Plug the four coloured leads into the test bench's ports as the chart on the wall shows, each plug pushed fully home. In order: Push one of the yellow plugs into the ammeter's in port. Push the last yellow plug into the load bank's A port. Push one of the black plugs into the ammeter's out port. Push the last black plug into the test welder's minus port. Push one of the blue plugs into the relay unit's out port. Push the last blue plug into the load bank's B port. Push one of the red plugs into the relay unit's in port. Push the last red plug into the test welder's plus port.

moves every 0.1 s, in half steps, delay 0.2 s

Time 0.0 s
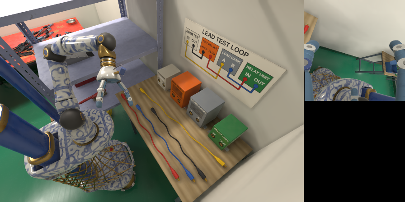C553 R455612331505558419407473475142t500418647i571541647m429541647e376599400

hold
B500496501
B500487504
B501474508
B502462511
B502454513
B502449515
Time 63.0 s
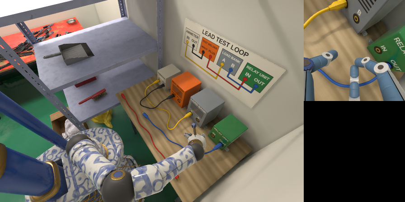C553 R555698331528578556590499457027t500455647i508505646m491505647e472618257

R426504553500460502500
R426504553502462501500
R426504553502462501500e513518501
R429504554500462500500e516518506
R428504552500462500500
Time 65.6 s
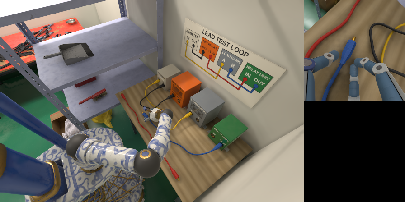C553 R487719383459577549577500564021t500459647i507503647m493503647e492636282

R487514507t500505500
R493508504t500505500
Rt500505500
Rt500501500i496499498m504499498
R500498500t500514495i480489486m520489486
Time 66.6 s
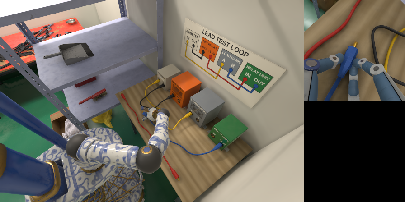C553 R484719385459577549577500564010t500470645i504501646m495501647e492635283

R509470494m541478454
R509478496
hold
R502496500
R500498500
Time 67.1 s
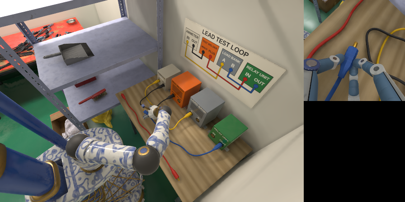C553 R487713384459577549577500564010t500470645i504501647m495501647e491632282

hold
R501498498
R516488490500508500500e494496483
R532478480500518500500e489492470
R540478472500526500500e481480464
R542482471500532500500
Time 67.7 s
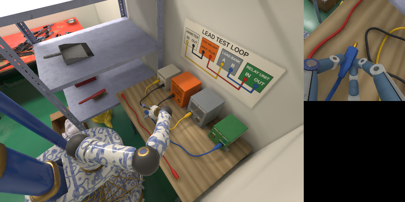C553 R489711383461577551580500561010t500470645i504501647m495501647e489631278

R542486471500534500500
R544488471500536500500
R544490471500536500500
R542492471500536500500
R544496471500536500500
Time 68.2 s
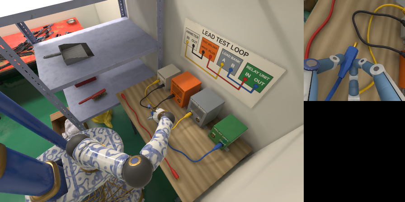C553 R502706375479577560594500533010t500470645i504501647m495501647e483623269

R544496471500536500500
R545496473500534500500
R543498473498534500500
R545500473498536500500
R544500471500536498500
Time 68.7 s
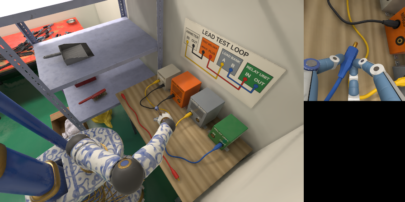C553 R514705367500577564600500500010t500470645i504501647m495501647e477615267

R543500473500536498500
R543500473500536500500
R545500475500536500500
R545502475500534500500
R546502477498534500500
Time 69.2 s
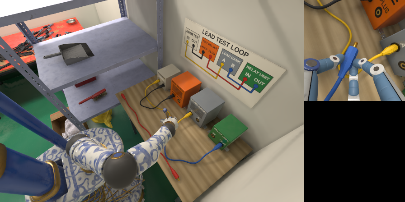C553 R527706359521577560594500466010t500470645i504501647m495501647e474607271

R546502478498536500500
R547504482498536499500
R548506486498536499500
R549506490500536500500
R550508496500536500500
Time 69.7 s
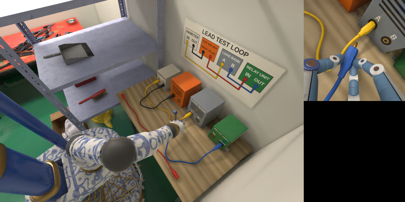C553 R541707353540577549578500437010t500470645i504501647m495501647e474601284

R551514508498534500500
R548518519498530499500
R538516522498520499500
R527512518498510500500
R515506511
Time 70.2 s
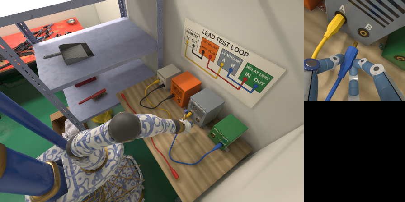C553 R555710354553577536555500417010t500470645i504501647m495501647e477601304

hold
hold
hold
R507500504
R514500507
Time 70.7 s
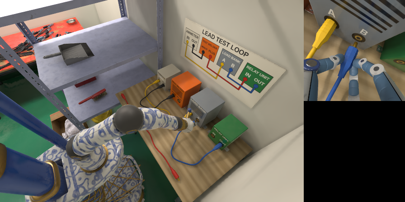C553 R558711356554577534553500415010t500470645i504501647m495501647e478602307

R514502509
R513500509
R513500509
R517500510
R519498512i461478455
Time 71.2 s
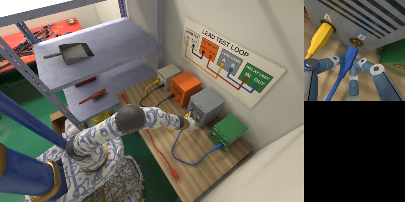C553 R561711358554577534553500415010t500470645i504501647m495501647e479604309

R520498514
R522498513
R526500514
R519500512
R517500510
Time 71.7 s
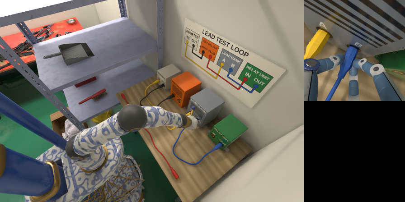C553 R564711360553578534554500416010t500470645i503502646m494501647e481606310

R507500502
R497500497
R495500497
hold
hold
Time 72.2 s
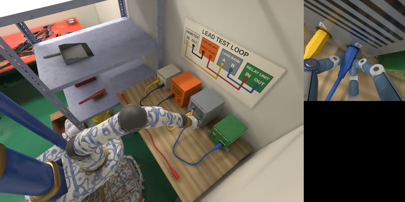C553 R564711360554577534554500416010t500470645i503502646m494501647e480606310

hold
hold
R497498497
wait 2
Rt500495499i489494490m514494489
Rt500476499i505503500m497504499
Rt500475499
Rt500476499
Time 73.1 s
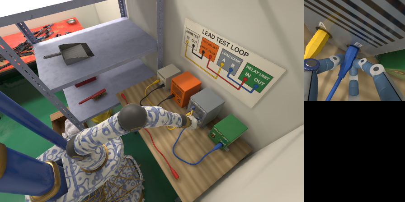C553 R564711359554577534553500415013t500467645i505501646m494501647e480605310

R498500500t500498501
Rt500508502
Rt500511502
hold
Rt500503501
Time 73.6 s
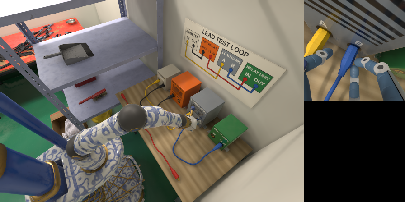C553 R564711359554577534553500415030t500451645i508504646m491505646e480605310

hold
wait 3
R502500501
hold
hold
hold
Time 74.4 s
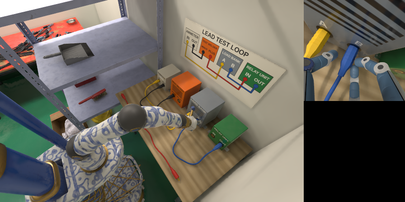C553 R564711359554577534553500415027t500455647i508504646m491505646e480605310

R489476490
R478454479500502500500
R466444469500514500500
R460448462500528500500
R457464459500536500500
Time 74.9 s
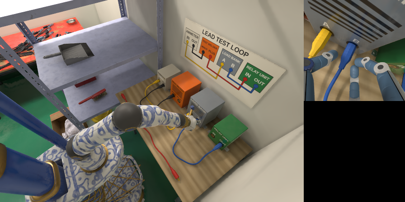C553 R559703355555577531549500413027t500455647i508504646m491505646e474598309

R456480453500538500500
R457490451498538500500
R455494451498538500500
R455498451498540500500
R455502449498540500500e448492574
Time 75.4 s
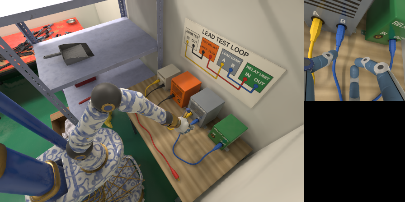C553 R547698343563577512518501402027t500455647i508504646m491505646e458587322

R457502449498540499500
R457502449498540499500
R457504449498540500500
R457506449498540500500
R457506449496540499500
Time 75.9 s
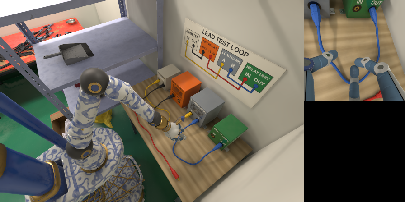C553 R535698328563577489481501402027t500455647i508504646m491505646e446586338

R457504451496538499500
R459506450498538499500
R461508448498540499500
R461510448498540500500
R463512449498538500500
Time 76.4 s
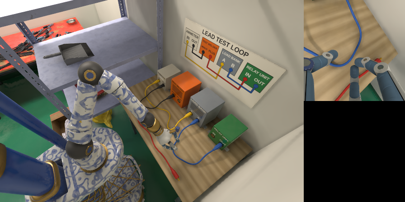C553 R523700314555577467448501415027t500455647i508504646m491505646e436595357

R466518446498538499500
R471524447498538499500
R481534449498538500500
R492542450498534500500
R501542463500522500500
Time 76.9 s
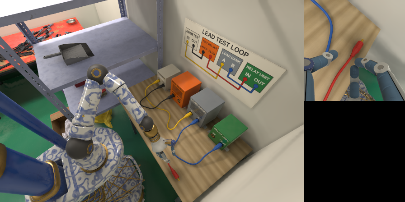C553 R514706300540576449421501439027t500455647i508504646m491505646e436613373

R506534476500510500500
R505520488
hold
hold
hold
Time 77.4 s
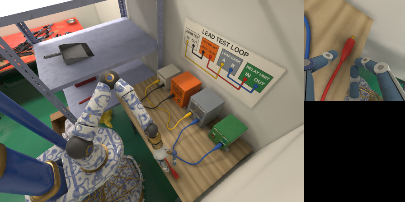C553 R514714294534576445415500447027t500455647i508504646m491505646e444620374

R507510494500498500500t500503500i498499500m502499500
R513520486t500505500i496498500m504498500
R518528481500498502500
R518528479t500505500i496498500m504497500
R514524482t500505500
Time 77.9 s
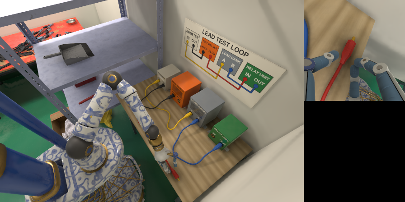C553 R517718291534576445416500446022t500459647i507503647m493504647e450620370

R513520486t500505500
R510514491t500505500
R505508497t500505500
R502502500t500505500
Rt500507498i488495494m511495494
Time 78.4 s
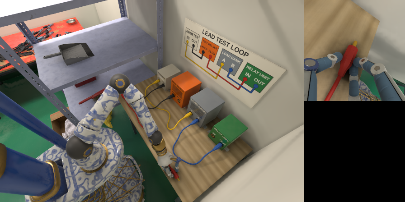C553 R520723288534576445416500446016t500466647i507502648m494503648e458619365

R502498500t500520492i473486479m526486480
R502494500t500527488i466482469m533482470
R502482501
R505472503i467482470m533482471
R512464507
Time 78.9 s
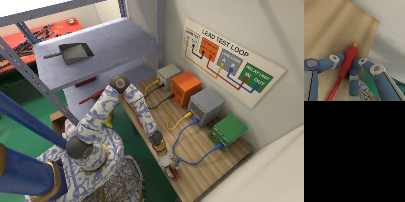C553 R520721288535577446416500446011t500470646i505502647m495502647e457619365

R519462512t500529487i464480465m535481466
R519470512t500532484i461479459m538479460
R516480508t500535481i459478453m540478454
R509490504
R502496501
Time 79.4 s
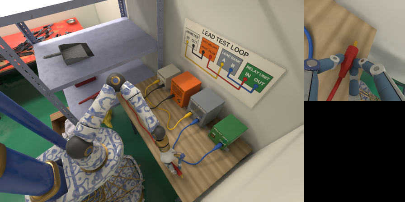C553 R525713290534577446416500446010t500470646i505501647m495501647e452622371

hold
hold
R515490513502490500500
R530480523502478500500
R533480527500470500500
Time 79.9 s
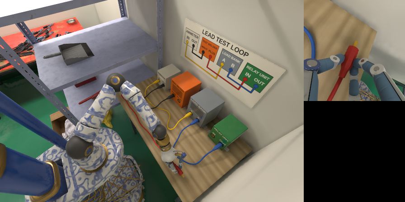C553 R526711292536577447417500444010t500470645i505502647m495502647e452621370

R535484526500464500500
R535488526500462502500
R536490528502464501500
R536492530502462500500
R538492528502462500500
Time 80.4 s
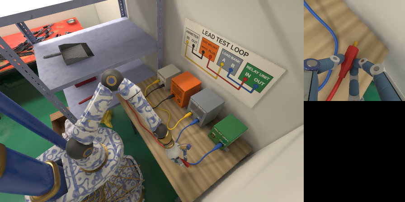C553 R536708299550577461439499421010t500470645i505502647m495502647e456602352

R540492527502462501500
R539496532502462501500
R538498530502462501500
R538498528502462501500
R538500528502462501500
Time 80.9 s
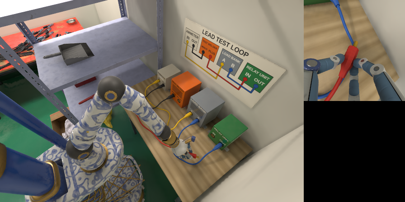C553 R547706307560577480471499404010t500470645i505502647m495502647e463592328

R538502528502460501500
R538504528502462501500
R538504528502462501500
R538506528502462501500
R537508526504462501500
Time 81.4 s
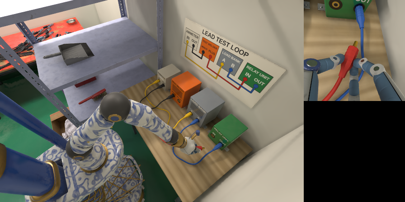C553 R558706316563578502506498400010t500470645i505502647m495502647e469593309

R537510526504462501500
R539512525502462501500
R541516525500462502500
R541518523502464501500
R534518521502476501500
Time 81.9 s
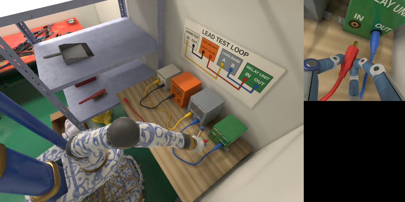C553 R569708324558578524540499408010t500470645i505502647m495502647e477603290

R527516516502488501500
R515512513
hold
hold
hold
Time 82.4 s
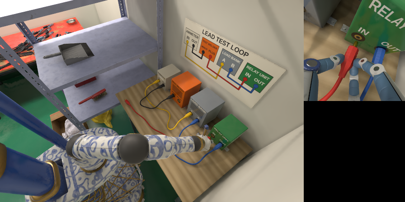C553 R576711327554578531550500414010t500470645i505502647m495502647e482612285

hold
hold
R505498505500498500500
R513498509
R514500509499498502500
R514500507
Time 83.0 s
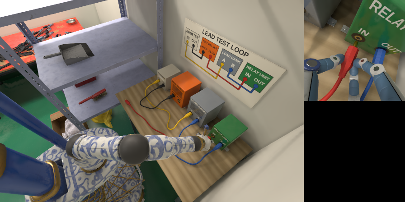C553 R577711328554578532551500414010t500470645i505502647m495502647e483612286

R514498509
R517500510
R517500512
R520498514
R522498513i460477454
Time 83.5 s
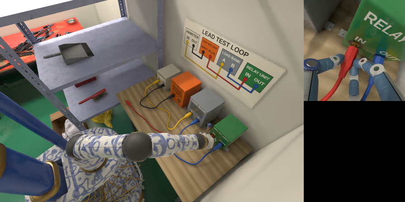C553 R581711331552579532552500414010t500470645i504502647m495502647e485615289

R524500515
R520498514
R515498511
R505498505
R495498497
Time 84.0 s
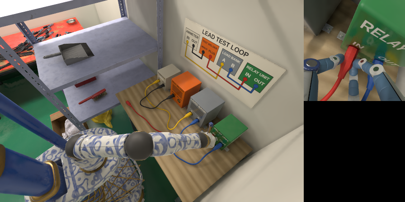C553 R582711331551580532553500415010t500470645i503502647m494501647e486617290

R493498498501502498500
hold
hold
Rt500515494i471484474m529485474
Rt500479500i505503500m497503500
Rt500475499
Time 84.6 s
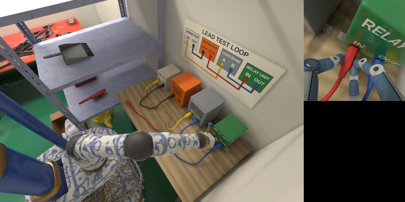C553 R582711331553578532552500414010t500470645i504502647m495502647e486615289

Rt500475499
Rt500491500
Rt500505501
Rt500511502
R500500500
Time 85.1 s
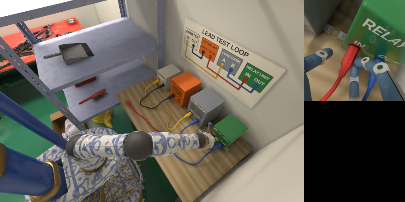C553 R581711331553578532552500414033t500446645i509504647m492504647e485615289

hold
Rt500501500
hold
hold
R489476490
R477452483500498500500
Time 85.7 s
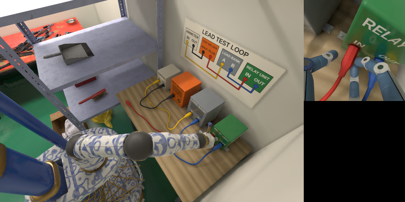C553 R581711331553579532552500414026t500456647i509505647m492505647e485615289

R457438486500492500500
R439438496500484500500e454452454
R423454521500474500500
R413474542502468500500
R411488557502464500500
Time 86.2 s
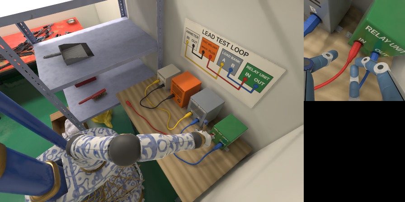C553 R568697331550578538561499421026t500456646i509505647m492505647e475603280

R411492559500464502500
R412496561500464502500
R412498563502464501500
R414498562502464501500
R414500562502464500500
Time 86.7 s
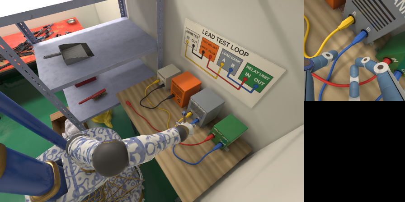C553 R543695347535578552583499444026t500455646i509505647m492505647e469599274

R412500563502464500500
R412498563502464501500
R414498562502466501500
R415500564500466502500
R412500563500464502500
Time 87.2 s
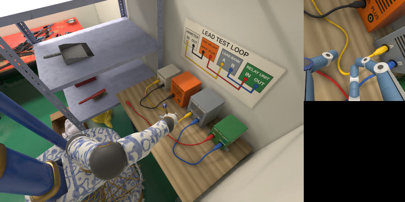C553 R519695364517577561597499474026t500455646i509505647m492505647e468599274

R414500562502464500500e517514510
R414498562502466500500e521514518
R414498562500466502500e521510526
R414500562500464502500e523510536
R416500562502464501500
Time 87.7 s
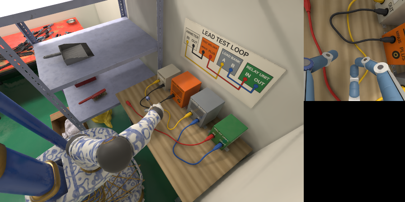C553 R495695382496578563600500507026t500455646i509505647m492505647e472601280

R416502562502466501500
R416506562500466500500
R417512565500466500500
R421520565502468501500
R432534558502474501500
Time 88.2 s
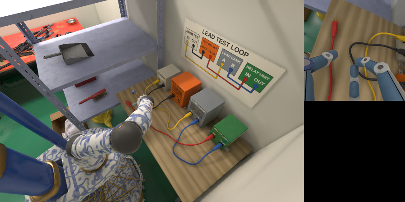C553 R471697400476577559592499539026t500455646i509505647m492505647e479604295

R446542550500480500500
R466540537500488500500
R483532523
R494518510500498500500
R499506502
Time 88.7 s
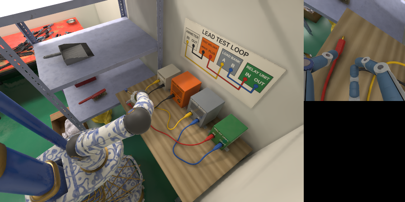C553 R458707412466577554585500553026t500455646i509505647m492505647e484612311

hold
hold
R483518498500486500500t500502500i497499499m503498499
R467538498500472500500t500505500i495497499m505497499e527552516
R468548506500478500500i495497500m504498500
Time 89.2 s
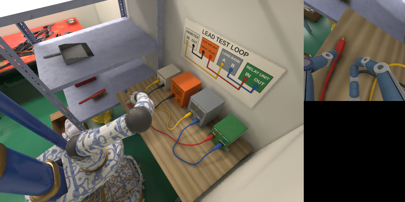C553 R456709412463577553582500557026t500456646i509505647m492504647e486614313

R476546512t500505500i496498500
R481540515t500505500
R486534512t500505500
R489524507t500505500
R493512504t500505500
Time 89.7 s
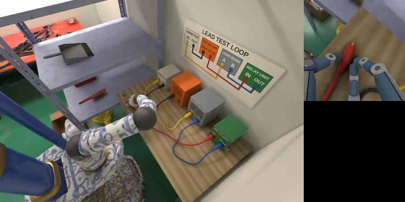C553 R450721415458577549576500565018t500463647i507503648m493503648e489624320

R498504500t500505500
Rt500501500i496499498m504499498
R500498500t500514495i480489486m521489486
R500494500t500527488i466481469m534481469
R502482501t500536480i459477453m541477453
R507470504t500535481i460478454
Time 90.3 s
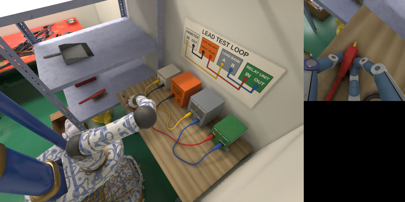C553 R449723415459577549576500565013t500468646i506502647m495502647e489624322

R513464509i460478455
R519464512t500534482i460478455
R519470512
R514478509
R510488506
